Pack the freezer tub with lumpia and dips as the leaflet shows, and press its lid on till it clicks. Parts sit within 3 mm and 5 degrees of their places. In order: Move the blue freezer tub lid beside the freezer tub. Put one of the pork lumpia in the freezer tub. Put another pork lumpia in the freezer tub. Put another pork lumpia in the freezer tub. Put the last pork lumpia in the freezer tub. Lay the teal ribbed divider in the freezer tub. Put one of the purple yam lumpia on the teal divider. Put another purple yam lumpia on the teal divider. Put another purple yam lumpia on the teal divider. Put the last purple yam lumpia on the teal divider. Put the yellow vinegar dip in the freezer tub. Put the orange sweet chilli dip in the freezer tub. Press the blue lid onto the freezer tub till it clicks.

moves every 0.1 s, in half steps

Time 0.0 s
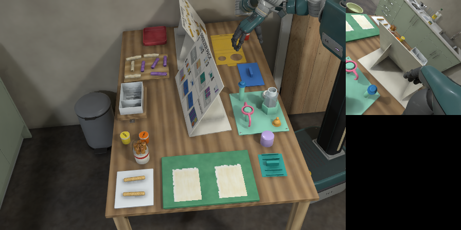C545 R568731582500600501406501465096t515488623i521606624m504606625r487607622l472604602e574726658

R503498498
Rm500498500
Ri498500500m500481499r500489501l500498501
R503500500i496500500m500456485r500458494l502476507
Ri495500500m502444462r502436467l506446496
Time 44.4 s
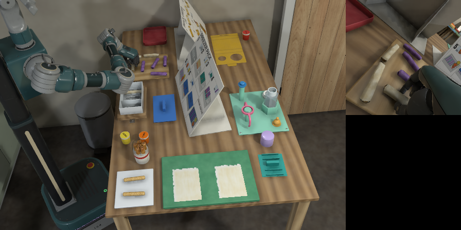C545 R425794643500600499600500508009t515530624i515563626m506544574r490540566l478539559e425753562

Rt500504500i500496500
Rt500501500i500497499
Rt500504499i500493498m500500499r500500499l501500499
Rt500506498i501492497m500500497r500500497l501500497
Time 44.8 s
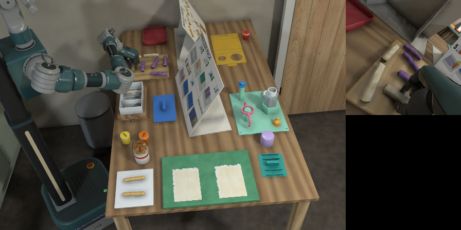C545 R425794643500600499600500508007t515531625i515561626m506544574r490540566l479539559e425753562

Rt501508498i502491498
Ri501492498m500500497r500500497
R499496498t501508498m500500497r500500497l501500498
R499476496m500500497l501501498
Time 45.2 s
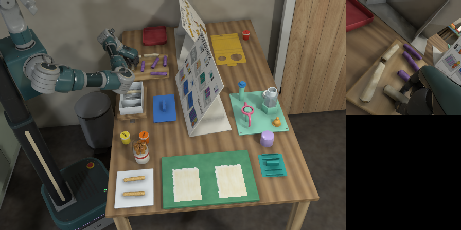C545 R425794642500600499600500508006t515531624i516560626m506544571r490540563l479539556e425753562

R498450491502498499500m500500497r500500497l500501498
R500428477503488498500e536458482
R501420462503480498500m500500497r500501498l500501498e560428463
R502434450503472498500e564428445
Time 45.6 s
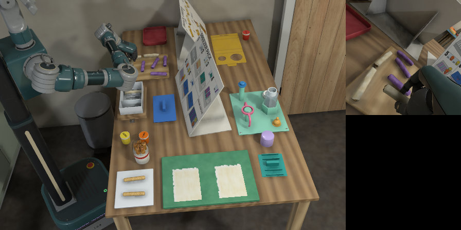C545 R425781638501600501599498515006t515531624i515560626m506544567r490540559l479540554e433745558

R501460449505464496500e550456431
R501480449505462496500m500500498r500501499
R501488449505462496500
R502496450504462495500
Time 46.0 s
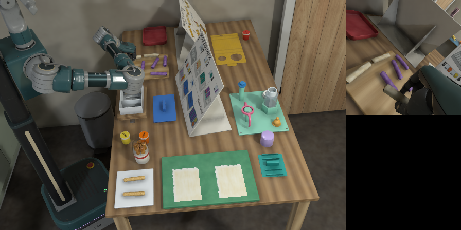C545 R426775627503600505591495541006t515532624i515560626m507544565r490542558l479541553e441739541

R502500453505462494500
R500500452506462495500
R500498452506462495500
R502498453505464496500
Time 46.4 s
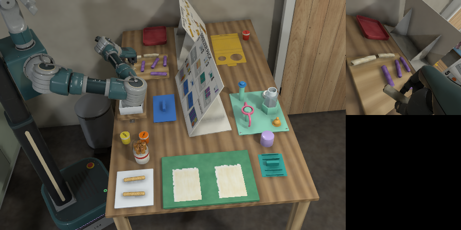C545 R427775617505599511576489565006t515532624i515560626m507544564r490542558l479541553e445738522

R502500453505464496500
R502500453506462495500
R500500452506462495500
R500500452506462495500
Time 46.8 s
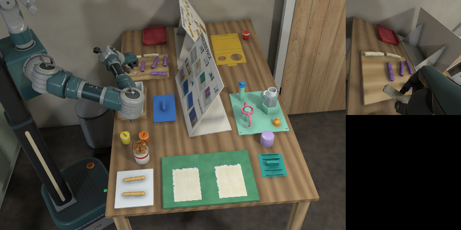C545 R428775607504599516555484582006t515532624i515560626m507544564r490542558l479541553e443734501

R503498452506462495500
R503498452505464496500
R502500453504464495500
R502500453504462495500
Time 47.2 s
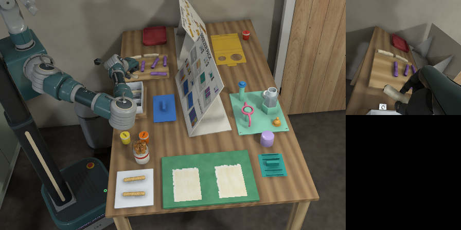C545 R428775596503598520530480593006t515532624i515560626m507544564r490542558l479541553e438728483

R502500453505462496500
R502504450506462495500
R503508449506464495500
R506518455505474496500
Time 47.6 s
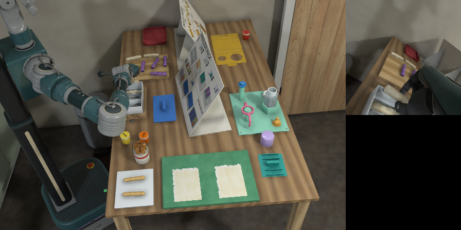C545 R429776585500597525502475597006t515532624i515560626m507544564r490542558l479541553e432721470

R503524465503484498500
R500518480
hold
hold
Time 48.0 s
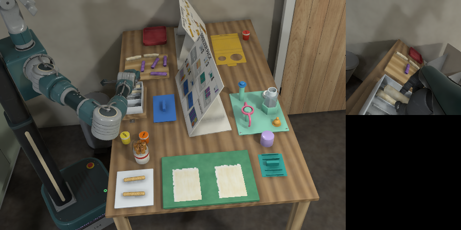C545 R430779580499596526495474596006t515532624i515560626m507544564r490542558l479541553e428720466

hold
hold
R496500501
R494500502
hold
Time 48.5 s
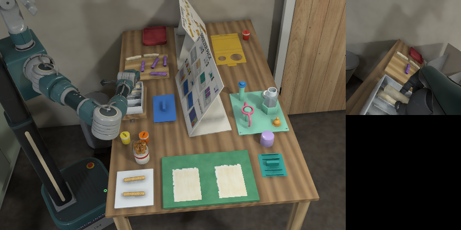C545 R430780581499597526495474596006t515532624i515560626m507544564r490542558l479541553e429720466

hold
hold
R497514502
R497528502
R498536504
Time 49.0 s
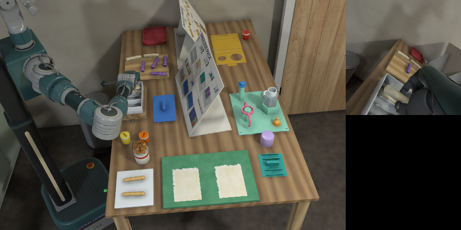C545 R430783581499597526495474596006t515532624i515560626m507544564r490542558l479541553e429721467

R498536504
R496534505
R495530504t501506499i501495499
R497516502t500502500i500498500
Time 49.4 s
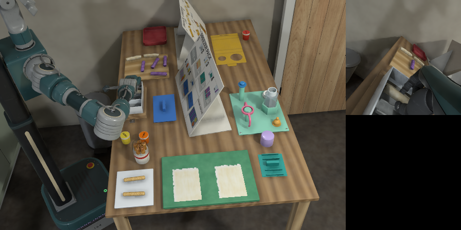C545 R430790582499597526495474596006t515532624i515560626m507544564r490542558l479541553e430724469

Rt500499500i500501500
Rt500498500
Ri500502499
Rt500498500i499502500
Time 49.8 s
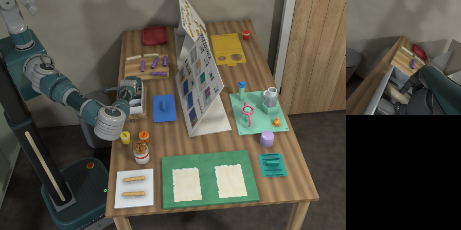C545 R430791582499597526495474596009t515529625i515562626m507544564r490542558l479541553e430724469

Rt500497500i499503500
Rt500498500i499504500m500500502r500500502l500500502
Ri500503500m500498504r500500503l500499504
Rt500501500m500499507r500500504
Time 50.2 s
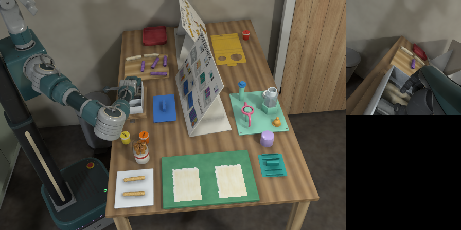C545 R430791582499597526495474596013t515527625i515566626m507544566r490542560l479541554e430724469

Rr500500503l500500503
Ri500499500m500500504l500500502
Rr500500502
Rm500500502l500500501
Rm500500502r500500502l500500501
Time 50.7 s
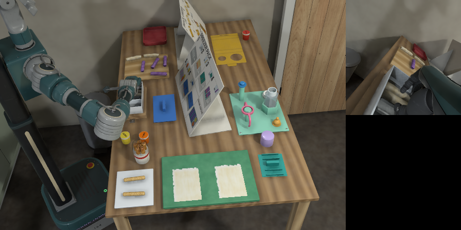C545 R430791582499597526495474596011t515528625i515566626m507543573r490541564l478540558e430724469

hold
Rm499501502r500499501
R496494501r500499501
R496474498l501499501
R496450498
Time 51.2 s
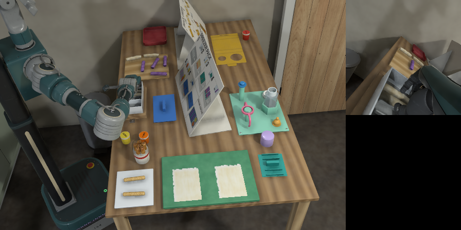C545 R430787581499597526495474596012t515528625i515566626m506544574r490540566l479539559e430724468

R495432506499500498500
R496428524497498500500t500499500i500501500e511480511
R492452562492494499500t500497500i500503500e543494558
R491482599489492499500e565506604
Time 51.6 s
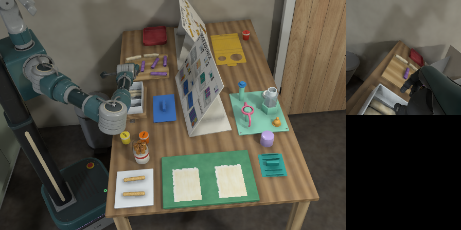C545 R429775590499598522492478597014t515526625i515567626m506544575r490540566l479539559e433720472

R490500617489492499500
R488504615489492499500
R487504614488492497500
R487502614488492497500
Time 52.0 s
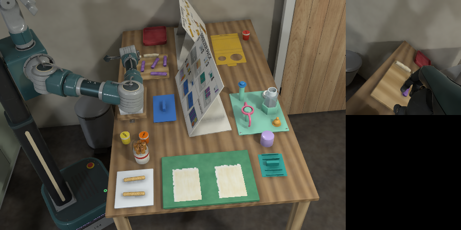C545 R428777614499599512486487598016t515525625i515568626m506544575r490540566l479539559e446723501

R488502615489492499500
R488504615490492497500e506494632
R487506614490492497500
R489510613490494497500
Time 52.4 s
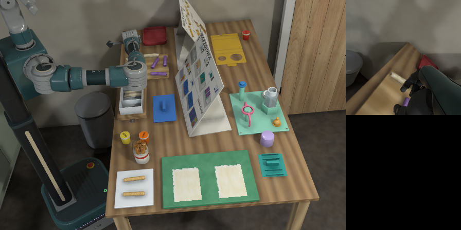C545 R426778636499600505481495598016t515525625i515568626m506544575r490540566l479539559e448723530

R489518610492496496500
R491528603495496496500
R493530582
R495528555500500500500
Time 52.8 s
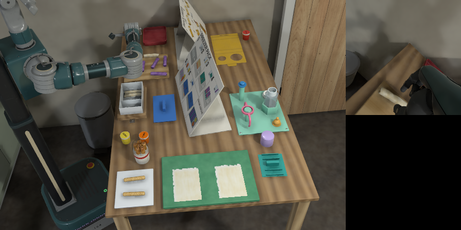C545 R424784658500600499477500597016t515525625i515568626m506544575r490540566l479539559e441726553

R495516526
hold
hold
hold
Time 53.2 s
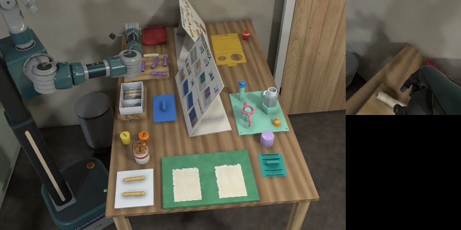C545 R424785660500600500478500597016t515525625i515568626m506544575r490540566l479539559e439727556

hold
R498500501
R498510501
R498528501500498500500e495510504
R499540498t500507500i500494500
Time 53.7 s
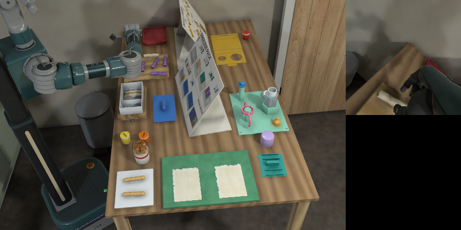C545 R424788661500600500477500597016t515525625i515568626m506544575r490540566l479539559e439728557

R500542500499498498500
R497534500500498497500t500507500i500493500
R497516500t500502499i500496499
Rt501506498i501493498m500500498r500500499l500500499
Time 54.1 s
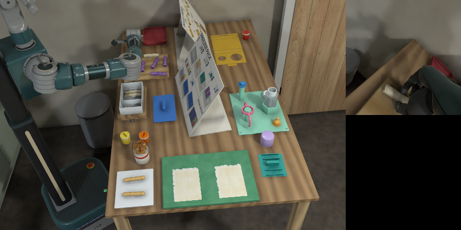C545 R424794660501600500476500597007t515531625i515562626m506544575r490540566l479539559e438732557

Rt501508497i501491497m500500497r500500497l500500497
Ri501493498
Rt501507498m500500497r500500497
Rm500500497r500500497l501501498
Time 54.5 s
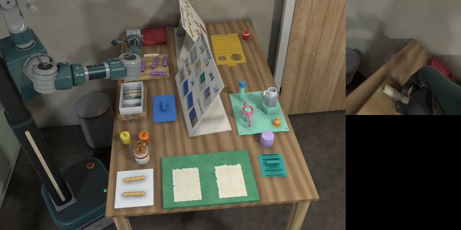C545 R425794660501600500476500597005t515532624i516561625m506544572r491540563l479539557e438732557

Rm500500497l501501498
Rm500500497r499500497l500501498
hold
Rm500500497r500501498l500500498
hold
Rm500500497r500501498l500501498
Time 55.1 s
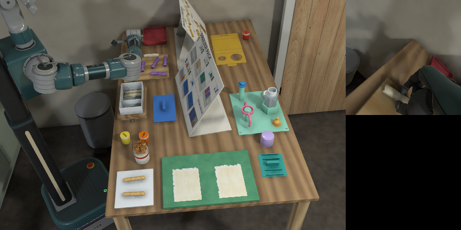C545 R425794660501600500476500597005t515532624i516561625m506544566r490541559l479540553e438732557

hold
hold
R499478496
R500454490
R500428477498500501500
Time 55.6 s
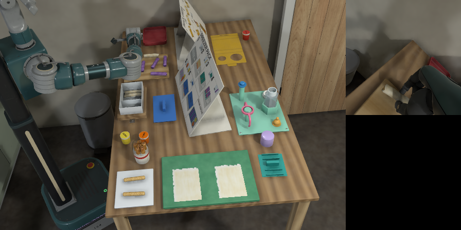C545 R425791660501600500476500597005t515532624i516561625m506544565r490541557l478541552e439729555

R499420460496500501500e523454464
R502430435494504499500e529448447
R502456415490506497500
R502480402489506499500
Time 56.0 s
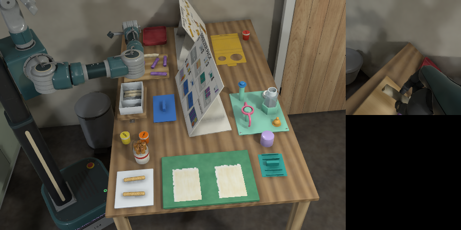C545 R425777649501600497478503597005t515532624i516561625m506544565r490541557l478541552e445720544

R504494398487506500500
R506502397486508498500
R504502398486508498500
R504500398486506498500e507482418
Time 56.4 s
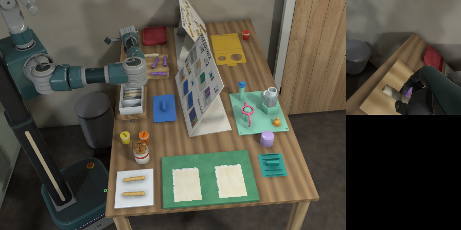C545 R427775624502599488484512598005t515532624i516561625m506544565r490541557l478541552e448717527

R505500395487506500500e502484418
R506502397487508500500e498486416
R504502398486508498500
R504502398486506498500
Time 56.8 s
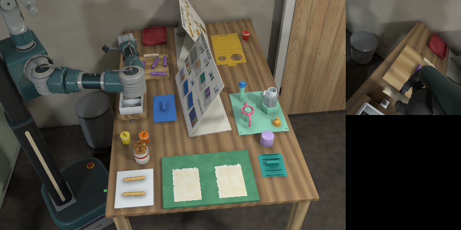C545 R428775601502598479490521597005t515532624i516561625m506544565r490541557l478541552e448714508

R504500398486506498500
R504506398488506497500
R505510405489506499500
R503520429492504499500e478498439
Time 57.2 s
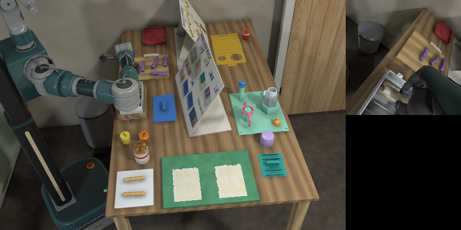C545 R430776579502596471494529596005t515532624i516561625m506544565r490541557l478541552e443713490

R501526456
R500520480
hold
hold
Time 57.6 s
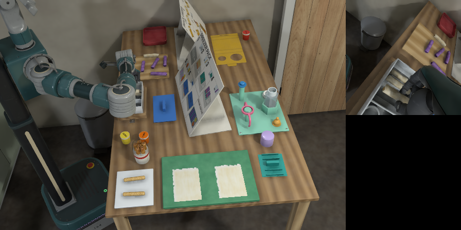C545 R430780573502595470495531595005t515532624i516561625m506544565r490541557l478541552e441713485

hold
R497512500
R498526497
R499534496
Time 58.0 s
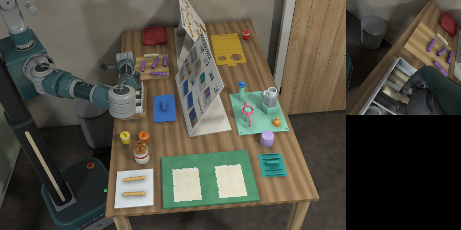C545 R430784573502595469495531595005t515532624i516561625m506544565r490541557l478541552e441715485

R499534496
R498532497
R499528498t500505499i501495498r500501500
Rt500502500i500498500
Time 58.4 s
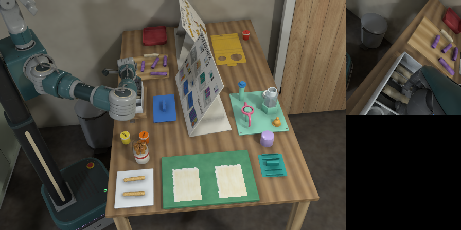C545 R431790572502595469495531595006t515532624i516561625m506544565r490542557l478541552e441717485

R497504500t500499500i500501500r500499500
Rt500499500i500501500r500499500
Rt500498500i500502500
Rt500498500
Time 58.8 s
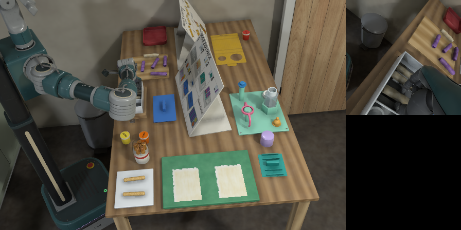C545 R430790572502595469495531595009t515530624i516563626m506544565r490541557l478541552e441718485

hold
Ri499502500m500500502r500500502l500500502
Rm500498504r500498503l500500503
Rt500499500m500498505r500499506l500499503
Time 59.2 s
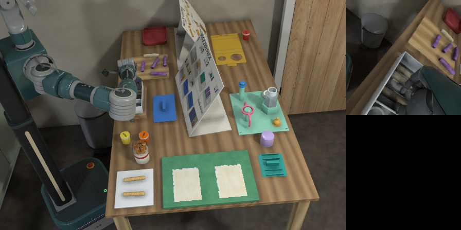C545 R430790572502595469495531595010t515529624i515565626m506544566r490540559l478541554e441718485

Rm500498504l500500503
R497498502m500500502l501498504
Rm500500502r500500502
Rm500500502r500500502l501499503
Rm500500502
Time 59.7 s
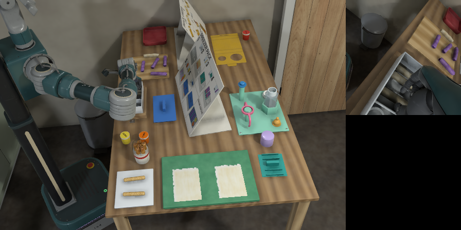C545 R430790572502595469495531595011t515528624i515566626m506542571r490540565l479539559e441718485

Rm500500502r500501501l500500501
Rm500501502
R497494502
R498474504
R497450510m500501501
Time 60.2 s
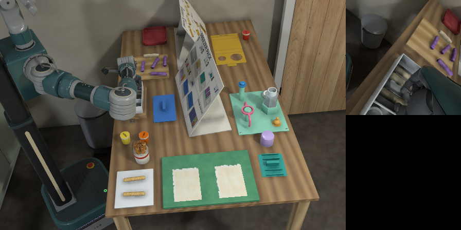C545 R430787573502595469495531595011t515528624i515566626m506543573r490540566l479539559e441717485

R499432521m500501501
R503430536503502500500t500497500i500502499
R510454565506502501500i500503499e520482548
R515482595510502500500i500503500e525492572
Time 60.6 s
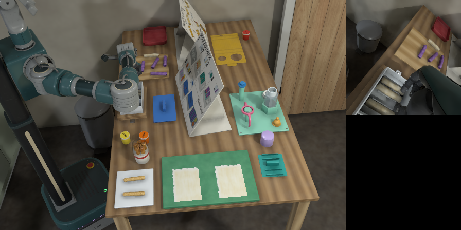C545 R432775583502596472496528596015t514526624i515568625m506543574r490540566l479539559e444713491

R519498609513502500500e524504583
R519502609513504500500e519510579
R519502609513504500500e514514580
R519504609514502499500e510514584
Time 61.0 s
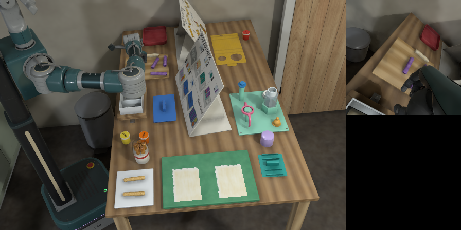C545 R437776607500598481498519598016t514525624i515569626m506543574r490540566l479539559e448714510

R521506608514502499500
R521502608514504499500
R521502608514504499500
R521504608514502499500
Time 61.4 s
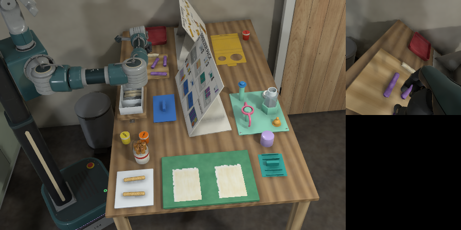C545 R442776628500599489500511599016t514525624i515569626m506543574r490540566l479539559e448717528

R521508608514502499500
R521512608513504500500e479518590
R520522606510504500500
R519530599509502498500
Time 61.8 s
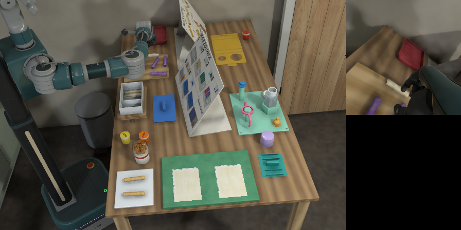C545 R447780654499600497502503600016t514525624i515569626m506543574r490540566l479539560e444721547

R515534577
R512530554
R504518528
hold
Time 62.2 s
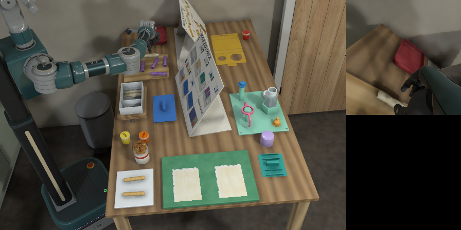C545 R449785664500600499502501600016t514525624i515569626m506543574r490540566l479539560e438726560

hold
hold
hold
hold
R497518500
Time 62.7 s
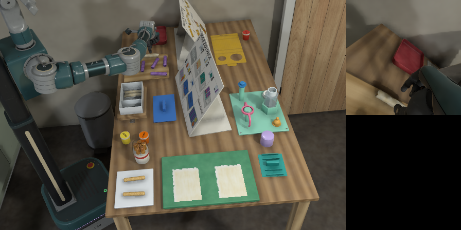C545 R449785664500600499502501600016t514525624i515569626m506543574r490540566l479539559e438726560

R497538500t501503500i500497500
R497546500t501505500i500495500
R494540499500498500500i500494500
R494524499t500504500i500494500
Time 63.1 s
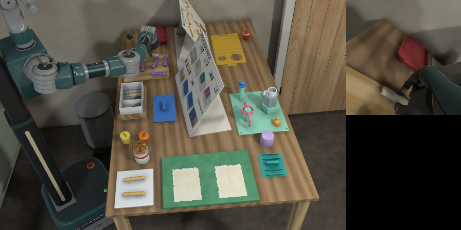C545 R449793664500600499501501600010t515529624i515565626m506543574r490540566l479539560e436731560

Rt500503500i501494500
Rt500503500
Rt500500499i500498499
Rt500505499i500494498m500500499r500500499l500500499
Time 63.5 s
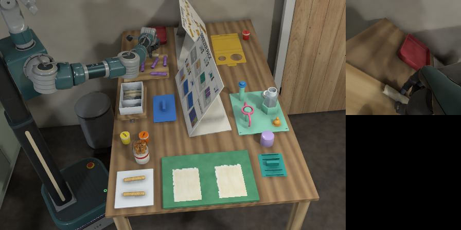C545 R449794664500600500501500600007t515530624i516561626m506543574r490540566l479539560e436732560

Rt501507498i501493497m500500497r500500497l501500497
hold
Rm500500497r500500497
R497496500i501494499m500500497r500500497l500500498
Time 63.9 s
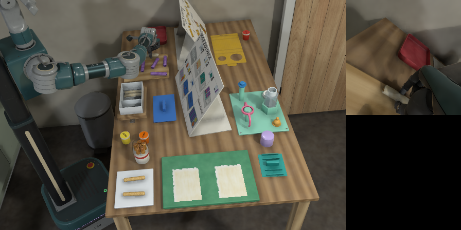C545 R449794664500600500501500600006t515531624i516560625m506544571r490540563l479539557e436732560

R498476497m500500497l500500498
R495452491m500500497r500500497l500500498e513470487
R492428476m500500497l500501498e524458469
R490418457e531454455
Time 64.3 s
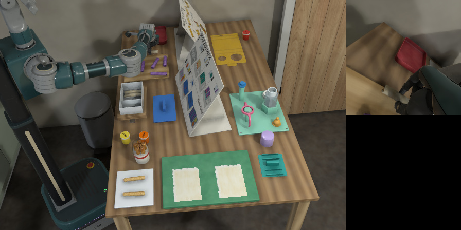C545 R448786662500600500501500600006t516531624i516560626m507544568r491540560l479539554e439726557

R486430433500498500500m500500497r499501498l500501498e536462432
R480456412e535470412
R477480399500498500500e529486401
R475492396m500501499r500502499l500501499e521496397
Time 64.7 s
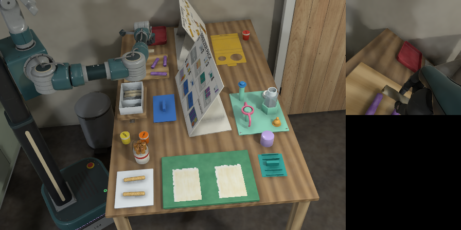C545 R446775647501600500500500600006t516531624i516560626m507544565r490541558l478540553e447719538

R473502394498498501500e514500398
R473504394498496501500e508498403
R476502394
R476500394498498501500
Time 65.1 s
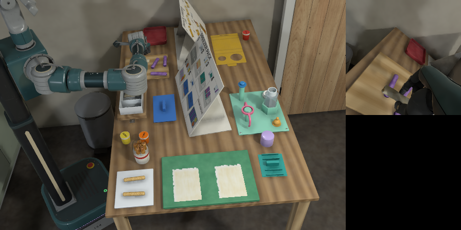C545 R440775622501600501499499600006t516531624i516560626m507545564r490543557l478541552e448719516

R476502394498496501500
R475502396
R475502396
R476502394497498500500e466492397
